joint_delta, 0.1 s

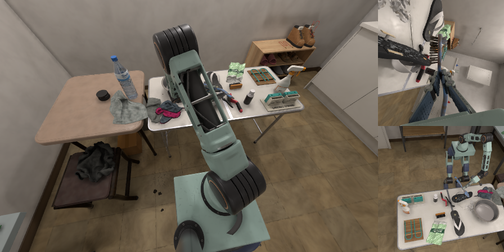R joints -21 52 -9 104 91 -64 36, 607 -127 187, 40 -87 -30, 55 -3 84, 9. Torso joints 305. Base. Camera -10 124 729, 55 -9 -83, -16 -99 0

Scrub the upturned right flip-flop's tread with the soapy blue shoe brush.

R513505517436536507391491 B500500500
